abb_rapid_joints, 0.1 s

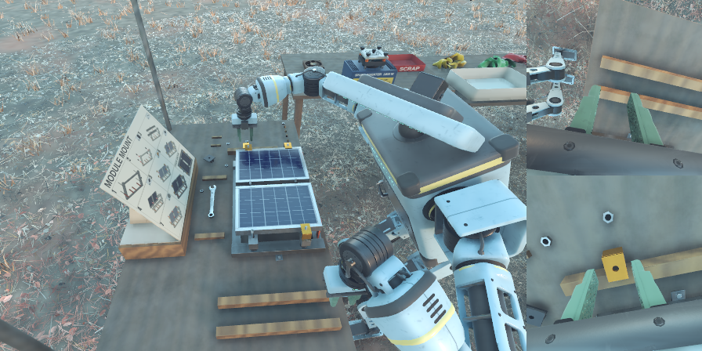R joints 125 59 -106 71 97 -80 101, 566 -498 864, 0 1 -100, -100 1 0, 42. L joints 96 72 -46 132 100 -111 -31, 365 331 989, 1 0 -100, 100 1 1, 34. Torso joints 379. Base. Camera 568 590 1643, -6 -73 -69, -100 8 0
T_ROB_R: MoveAbsJ [124.8,59.5,-106.3,70.6,97.1,-80.4,100.7], vmax, fine, tool0;
T_ROB_R: g_MoveTo 42.2;
T_ROB_L: MoveAbsJ [96.3,71.9,-45.9,132.0,99.6,-110.6,-30.6], vmax, fine, tool0;
T_ROB_L: g_MoveTo 33.9;
Set_torso [378.9];
Set_base [0.0,0.0,0.0];

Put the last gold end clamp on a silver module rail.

T_ROB_R: MoveAbsJ [125.1,59.4,-107.3,70.5,97.5,-79.7,100.6], vmax, fine, tool0;
T_ROB_L: MoveAbsJ [96.4,71.8,-45.9,132.0,99.6,-110.7,-30.5], vmax, fine, tool0;
Set_base [-0.2,0.0,0.0];
